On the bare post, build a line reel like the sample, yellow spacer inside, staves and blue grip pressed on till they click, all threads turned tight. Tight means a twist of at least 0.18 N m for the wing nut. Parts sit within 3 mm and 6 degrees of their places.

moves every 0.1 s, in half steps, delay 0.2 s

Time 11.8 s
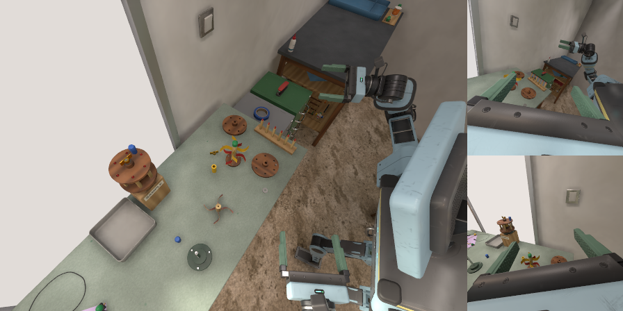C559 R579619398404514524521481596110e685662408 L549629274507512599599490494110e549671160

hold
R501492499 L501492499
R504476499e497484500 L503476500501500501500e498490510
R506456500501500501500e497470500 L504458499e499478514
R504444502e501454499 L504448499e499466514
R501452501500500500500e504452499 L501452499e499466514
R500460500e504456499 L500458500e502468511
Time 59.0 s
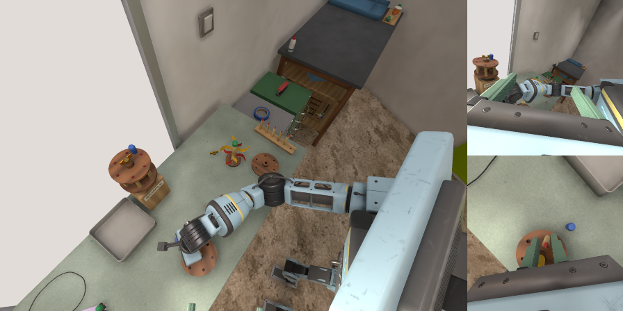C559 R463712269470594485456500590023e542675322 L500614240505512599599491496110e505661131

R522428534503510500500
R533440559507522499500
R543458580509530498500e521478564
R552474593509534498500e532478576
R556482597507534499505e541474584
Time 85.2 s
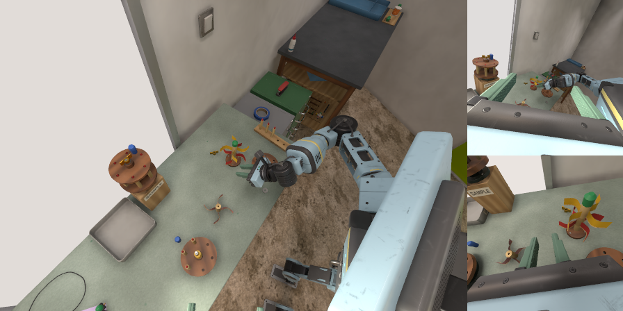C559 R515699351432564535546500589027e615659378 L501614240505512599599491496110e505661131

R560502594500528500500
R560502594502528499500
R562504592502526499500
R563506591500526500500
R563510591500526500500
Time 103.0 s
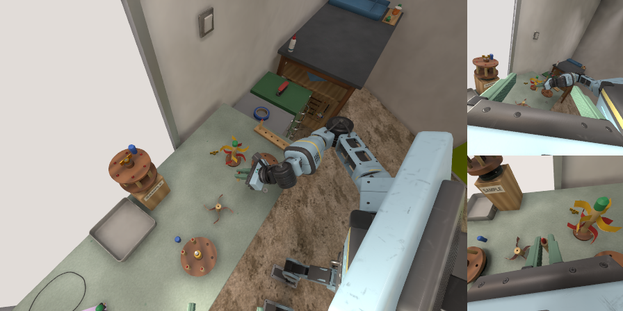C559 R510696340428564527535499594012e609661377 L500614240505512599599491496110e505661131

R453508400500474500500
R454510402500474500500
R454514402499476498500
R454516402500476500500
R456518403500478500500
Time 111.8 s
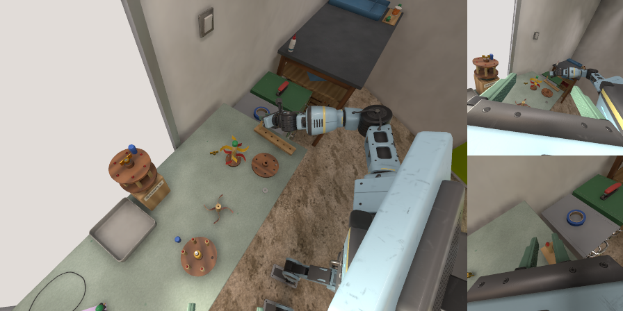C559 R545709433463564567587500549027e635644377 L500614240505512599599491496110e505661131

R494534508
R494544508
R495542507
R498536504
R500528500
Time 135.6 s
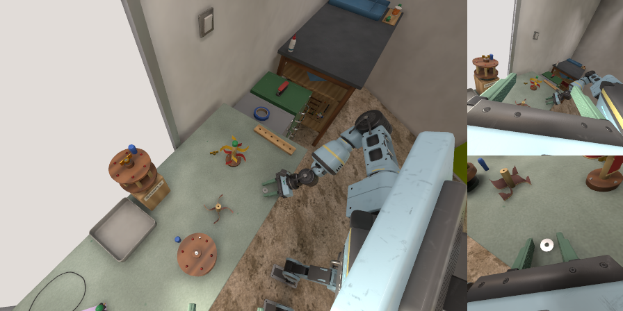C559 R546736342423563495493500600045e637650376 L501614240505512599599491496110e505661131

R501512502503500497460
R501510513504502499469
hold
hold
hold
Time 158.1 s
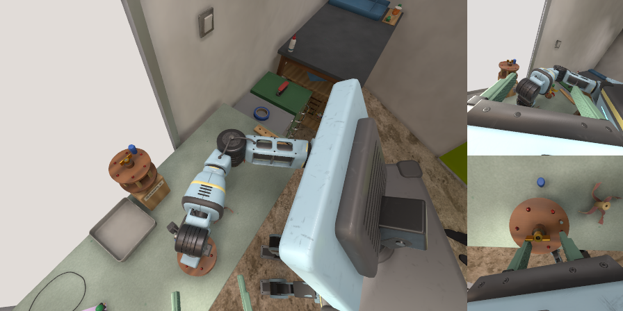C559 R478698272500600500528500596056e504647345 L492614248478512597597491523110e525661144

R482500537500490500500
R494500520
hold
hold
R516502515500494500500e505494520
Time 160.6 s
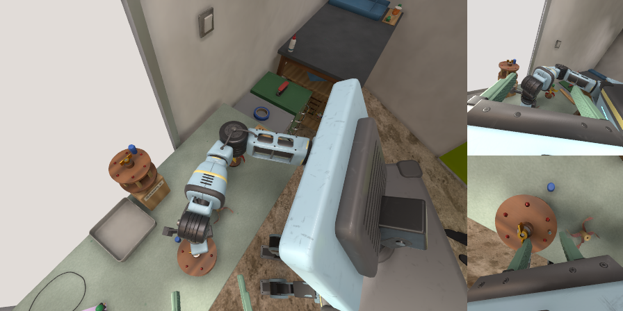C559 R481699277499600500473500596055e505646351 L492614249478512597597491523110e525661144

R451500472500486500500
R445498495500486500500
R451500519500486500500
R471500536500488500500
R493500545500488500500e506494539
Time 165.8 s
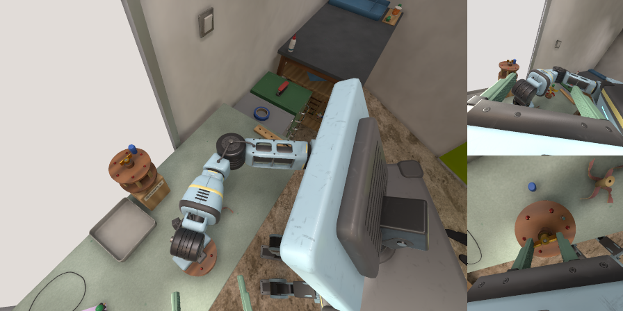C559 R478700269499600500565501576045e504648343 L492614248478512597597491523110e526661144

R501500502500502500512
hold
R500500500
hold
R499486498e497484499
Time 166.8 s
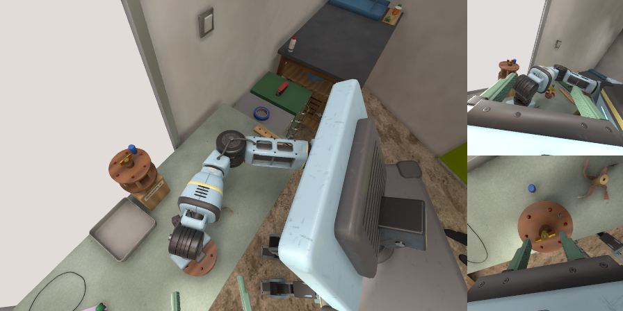C559 R477692269498600499564502577056e504643344 L492614248478512597597491523110e525661144

R485470510489468514488
R485470510490468516500
R483472510490468516500
R483472510490470516500
R484474512491470518500
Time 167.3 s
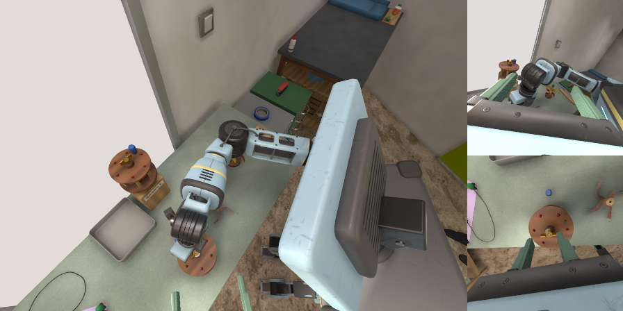C559 R474683271488599488543516589044e505641351 L492614249478512597597491523110e525661144

R484474512492468520500
R482478513492470520500
R481480511492470521500
R483482510494470520500
R482482513495472522500e514498533
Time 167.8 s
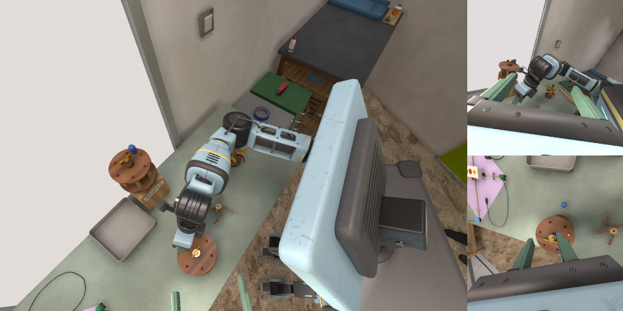C559 R469676275477594474512529595044e508641360 L492614248478512597597491523110e525661144

R482486513495472522500
R482490513496472524500
R484494512496472524500
R482498513498474523500
R482504513499474525500
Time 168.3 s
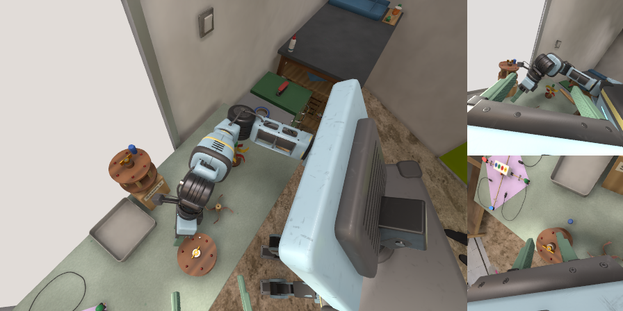C559 R464672278466586462479532592044e512642369 L492614248478512597597491523110e525661144

R482508513498474528500
R485514514498476528500
R485518514500476527500
R484528512500476529500
R483538510500478529500
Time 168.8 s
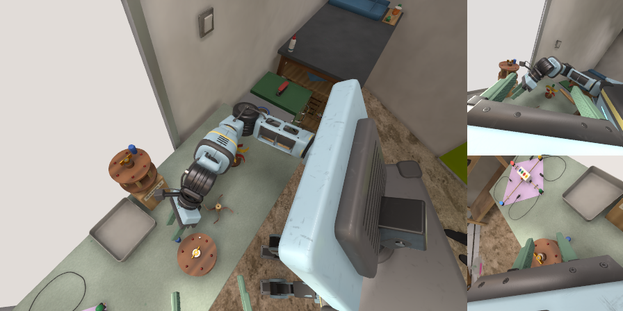C559 R460673281456575451450525583044e516648377 L492614248478512597597491523110e525661144

R484554512502478528500
R484570512503480530500
R487586511501482526500
R491598509501486520500
R492602506500492513500
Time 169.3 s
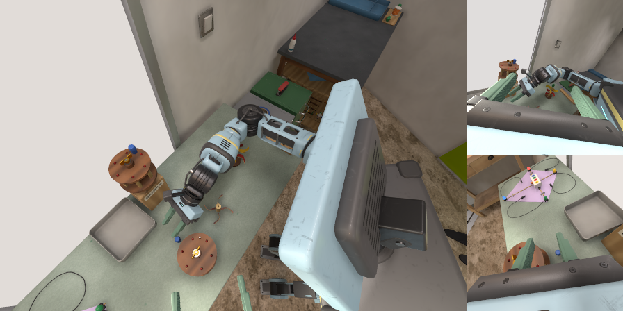C559 R455685284448563442430508571044e523658384 L492614248478512597597491523110e525661144

R495602504501498506500
R497586504e507532492
R499562503500500500500e499510494
R498534501e498498496
R500514500e499498498
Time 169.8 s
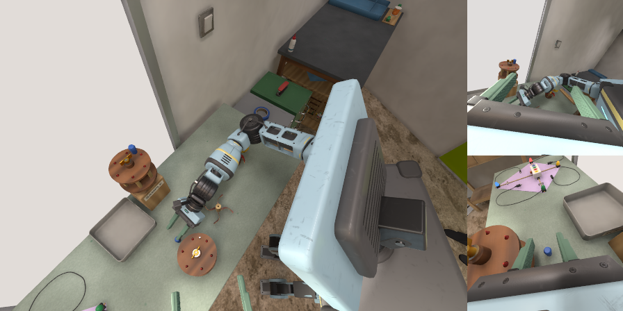C559 R453711286446557438425500566044e527670384 L492614249478512597597491523110e525661144

Re500498500
hold
hold
R500524500
R500548500e496508491
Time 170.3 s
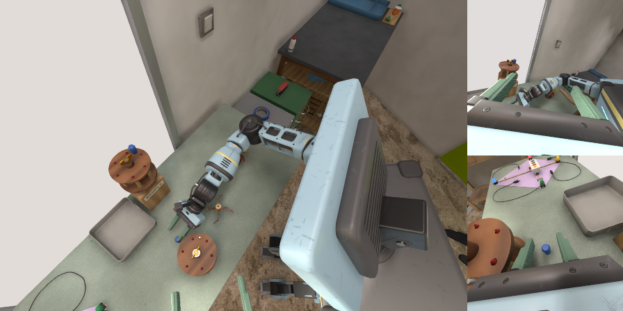C559 R453715286446557438425500566044e527670383 L492614249478512597597491523110e526661144

R500560496e493514486
R497552490
R502546486
R500530487
R500518491
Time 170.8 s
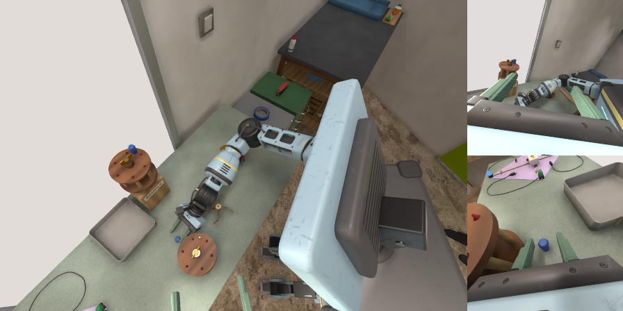C559 R453727285446557438425500566044e526674380 L492614249478512597597491523110e525661144

hold
hold
R500500500500500500460
R500500500500500500460
R500500500500500500460
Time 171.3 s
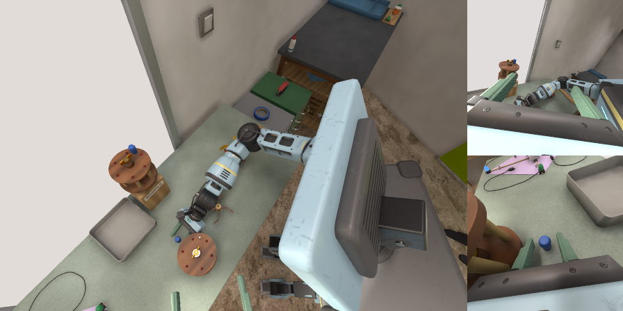C559 R453731283446557438425500566044e526677378 L492614248478512597597491523110e525661144

R500500500500500500472
hold
hold
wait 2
R495484509
R492464520e490454516
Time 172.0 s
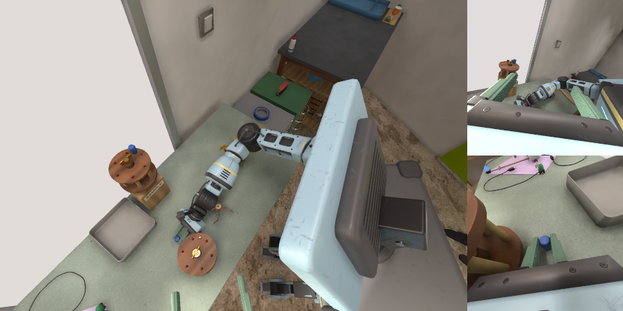C559 R453731283446557438425500566022e526677378 L492614248478512597597491523110e525661144

R492444521e488440521
R497430517
R506420508
R517410499
R529412491500498500500
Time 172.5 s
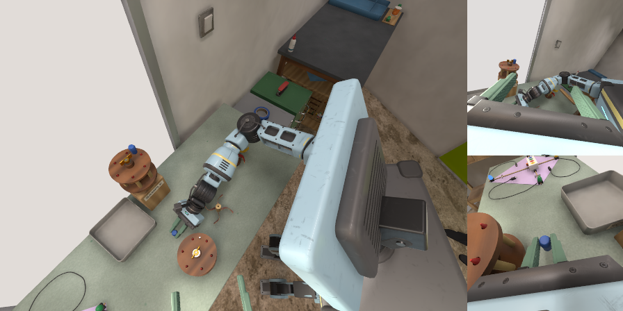C559 R452718287446557438425500566022e525667382 L492614249478512597597490523110e526661144

R537414485500496500500
R549420481500494500500
R559430476500492500500
R569452474500490500500
R574472474500490500500
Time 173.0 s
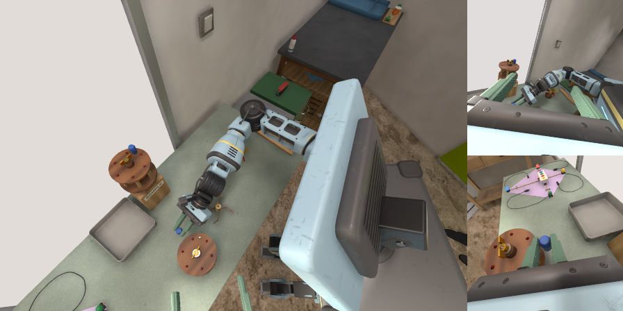C559 R464694284449557436422499563022e526653388 L492614248478512597597491523110e526661144

R555500480
R532518487
R513516494
hold
hold
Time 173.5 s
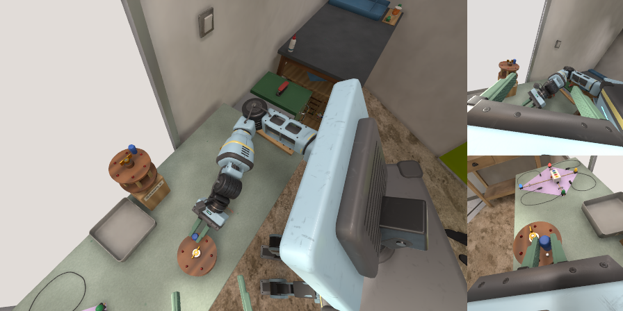C559 R476692279451558434419500559022e527654389 L492614249478512597597491523110e526661144

R504508505
R511516508
R511520510
R508518507
R504516505
R501516502
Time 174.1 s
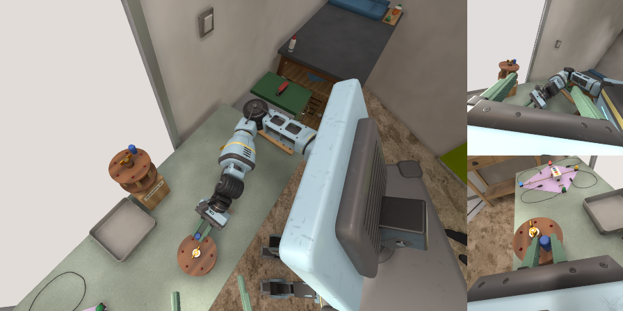C559 R478696281451557434419499559022e529657391 L492614249478512597597491523110e526661144

R500510500
R500504500
hold
hold
R500508500
R500518500
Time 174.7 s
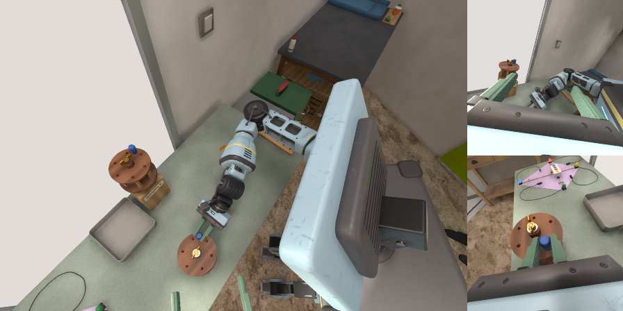C559 R479698281451557434419499559022e530659391 L492614248478512597597491523110e526661144

R500522500
R501522502
R501524502
hold
hold
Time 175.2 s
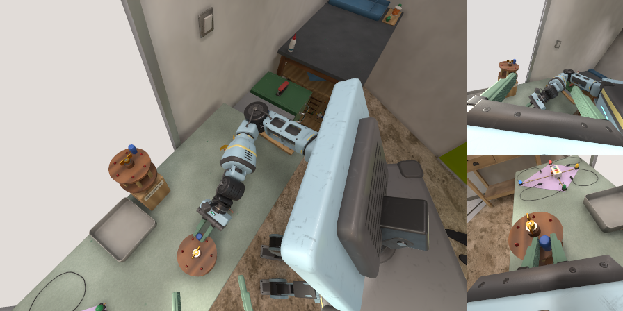C559 R478700281450555433419499559022e531661391 L493614248478512597597491523110e526661144

R501514502
R501506502
R501498502
R501494502
R501492502
hold
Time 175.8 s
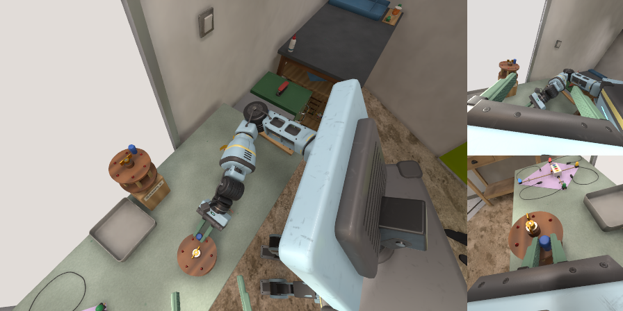C559 R478700281451557434419499559022e530660391 L492614248478512597597490523110e526661144

hold
R499498503500496500500
R499502503500492500514
R499502503
hold
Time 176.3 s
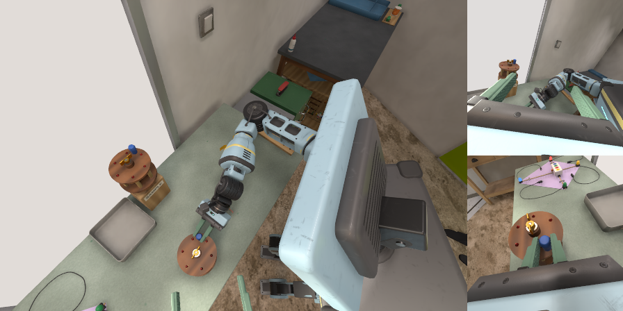C559 R478700281453558433418499557031e530658391 L492614248478512597597491523110e526661144

hold
R500498500
R502482504
R507462510
R513450523
R518446538
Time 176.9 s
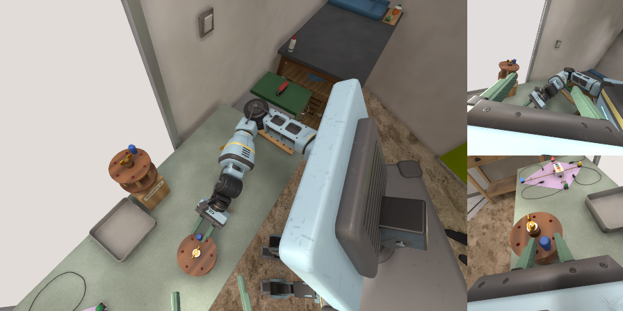C559 R479696282454558433417499556036e530655392 L492614248478512597597491523110e526661144

R523448558497502499500
R527450571497504499500
R530458577
R531466574500502500500
R526484563
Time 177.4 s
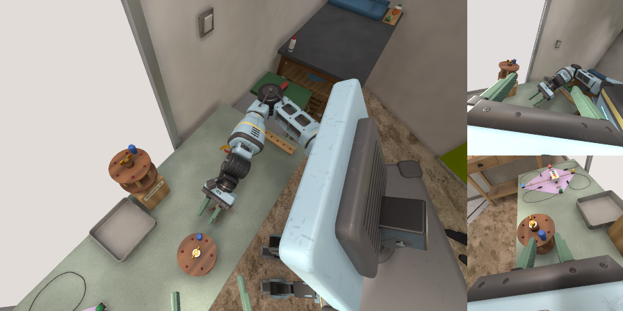C559 R484684296452557433418500558036e541647402 L492614249478512597597491523110e526661144

R517498545
R509502523
hold
R500500500
hold
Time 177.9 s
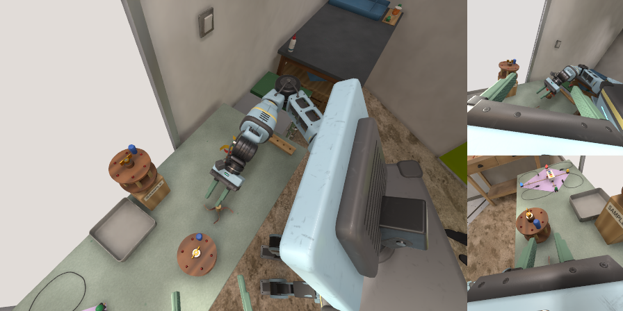C559 R489681309452557434419500559036e557643410 L492614249478512597597491523110e526661144

hold
hold
hold
hold
hold
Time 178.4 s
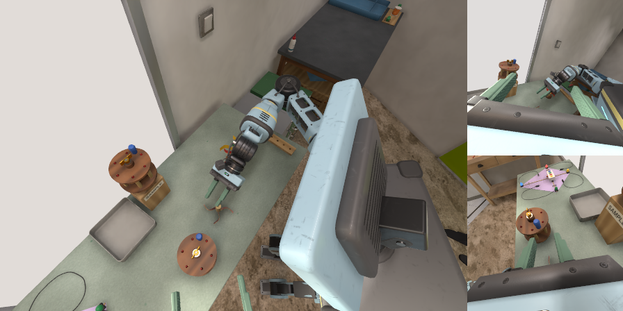C559 R489681309452557434419500559036e557643410 L492614249478512597597491523110e526661144

hold
hold
hold
hold
hold
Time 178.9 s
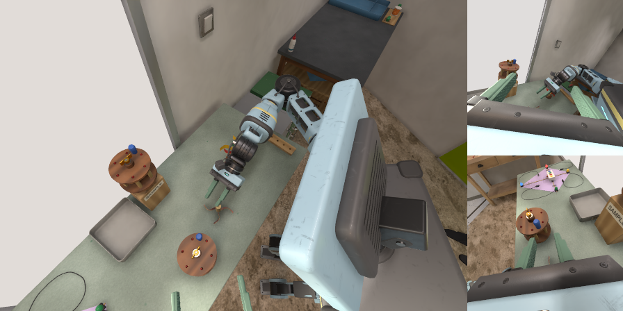C559 R489681309452557434419500559036e557643410 L492614248478512597597491523110e526661144

done
